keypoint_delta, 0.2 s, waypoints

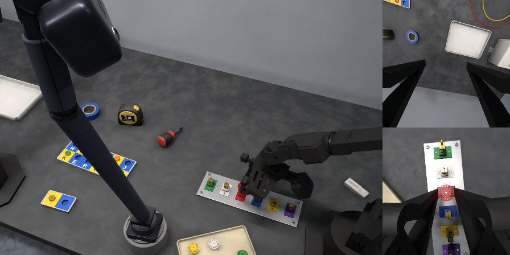R 131 834 599, -37 91 18, 40 -2 91, 25. L -484 592 974, -1 100 -3, -98 0 21, 66. Camera 1686, 0 72 69, 100 0 0

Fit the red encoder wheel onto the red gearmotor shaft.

R499504501504501503500501494 L500500500
